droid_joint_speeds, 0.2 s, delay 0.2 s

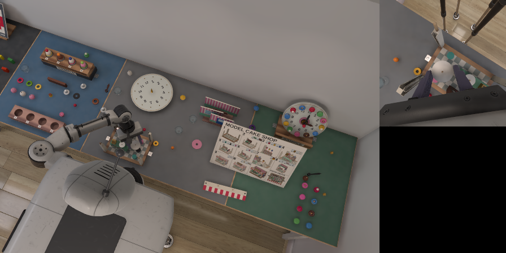R joints -95 103 99 135 -114 -78 -79, 481 109 103, -24 -25 -94, -71 70 0, 48. Torso joints 649. Base. Camera 99 -262 1643, 34 9 -94, 34 -94 3

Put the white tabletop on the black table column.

[0.03, 0.04, 0.04, -0.01, -0.01, 0.06, 0.02, 0.65, 0.001, 0.000, 0.000, 0.00]
